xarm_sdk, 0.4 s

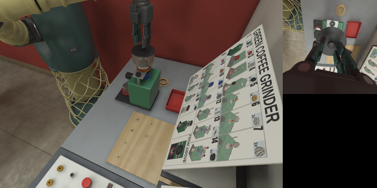R 611 250 1157, 0 0 -100, 92 39 0, 35. Camera 1130 -86 1491, -56 35 -75, 55 84 -2
arm.set_servo_cartesian([611.2, 249.5, 1157.2, 179.7, 0.0, 113.2])
arm.set_gripper_position(264)

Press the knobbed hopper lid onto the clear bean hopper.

arm.set_servo_cartesian([569.1, 197.3, 1193.9, 179.7, 0.0, 113.2])
